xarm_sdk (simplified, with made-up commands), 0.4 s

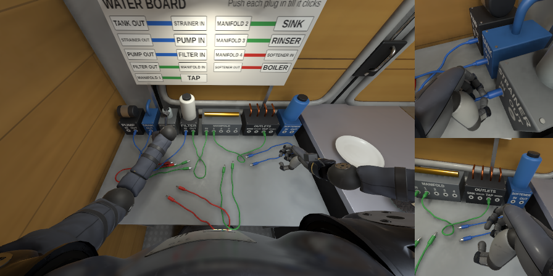R 361 -340 163, 18 46 -87, 93 -36 0, 14, tips 17 26 106, 17 67 107, 6 44 74, -10 40 66, -21 39 60. L 635 197 35, 48 -17 -86, -11 -98 14, 0, tips 17 -38 106, 19 -54 109, 7 -45 62, -10 -43 56, -22 -42 51. Base. Head -6 54. Camera 124 -7 702, 58 -6 -81, -10 -100 0
right.set_servo_cartesian([360.9, -339.7, 162.9, 179.9, -29.4, 68.7])
right.set_gripper_position(126)
right.move_thumb(16.7, 26.1, 106.2)
right.move_index(17.5, 66.9, 107.2)
right.move_middle(6.4, 43.7, 74.0)
right.move_ring(-9.8, 40.1, 66.5)
right.move_little(-21.4, 39.0, 60.0)
left.set_servo_cartesian([635.0, 197.0, 35.4, 170.9, -29.7, -1.9])
left.set_gripper_position(0)
left.move_thumb(17.4, -37.7, 106.1)
left.move_index(18.9, -53.8, 108.7)
left.move_middle(6.6, -44.6, 62.3)
left.move_ring(-10.1, -43.3, 55.8)
left.move_little(-22.0, -42.0, 50.6)
base.move(0.0, 0.0, 0.0)
head.move(-5.7, 54.3)

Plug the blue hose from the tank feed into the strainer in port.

right.set_servo_cartesian([360.3, -339.8, 163.0, 179.8, -29.4, 68.7])
right.move_index(17.3, 66.3, 107.3)
right.move_middle(5.6, 43.8, 74.2)
right.move_ring(-9.8, 40.1, 66.6)
right.move_little(-21.0, 38.3, 59.5)
left.set_servo_cartesian([633.8, 197.3, 36.1, 171.0, -29.8, -2.0])
left.set_gripper_position(77)
left.move_thumb(17.5, -28.5, 107.0)
left.move_index(17.7, -65.2, 107.9)
left.move_middle(6.6, -43.5, 73.0)
left.move_ring(-10.0, -39.7, 64.0)
left.move_little(-21.0, -39.3, 57.6)
